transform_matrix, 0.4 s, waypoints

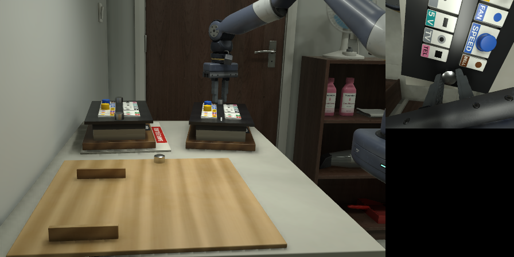R 431 -489 96, 0 1 -100, 92 39 0, 25. Base. Camera 664 823 308, -11 -97 -23, -99 10 2
matrix: -0.386 0.922 -0.003 0.431 0.922 0.386 0.005 -0.489 0.006 0.000 -1.000 0.096; gripper: 0.025
base: 0.000 0.000 0.000

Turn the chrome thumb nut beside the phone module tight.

matrix: 0.446 0.895 0.004 0.432 0.895 -0.446 0.005 -0.488 0.006 0.001 -1.000 0.096; gripper: 0.014
